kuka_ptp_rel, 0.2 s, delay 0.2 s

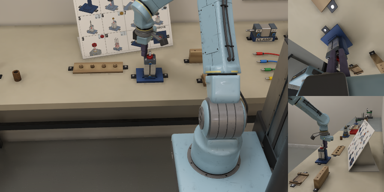R joints 91 39 35 103 -43 56 -30, 259 -467 109, 0 0 -100, -46 -89 0, 7. Torso joints 535. Camera 323 706 901, -4 -75 -66, -100 5 1

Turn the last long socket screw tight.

PTP_REL {A1 -3.35, A2 -0.92, A3 -5.25, A4 -0.12, A5 4.73, A6 -1.39, A7 20.91}
GRIP(0.0)
